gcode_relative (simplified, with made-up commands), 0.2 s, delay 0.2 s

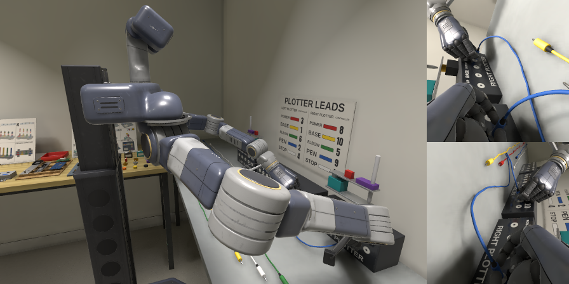R 553 -355 46, 61 5 -79, -3 100 4, 1, tips 18 34 107, 19 56 108, 6 45 62, -10 44 55, -22 42 50. L 553 -109 45, 54 -6 -84, 5 100 -4, 1, tips 19 -35 107, 18 -57 108, 7 -45 63, -10 -43 56, -22 -42 51. Base. Camera 39 -736 486, 29 92 -27, 95 -30 -1

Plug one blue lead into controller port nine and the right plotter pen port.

T1 G91 G1 X-1.0 Y0.3 Z0.1 A0.0 B0.0 C0.0 S0.3
T1 M100 (thumb) -0.2 -2.0 2.1
T1 M100 (index) -0.3 2.0 2.0
T2 G91 G1 X-1.0 Y-0.2 Z0.2 A0.0 B0.0 C0.0 S0.0
T2 M100 (thumb) -0.6 1.5 1.7
T2 M100 (index) -0.6 -1.4 1.8
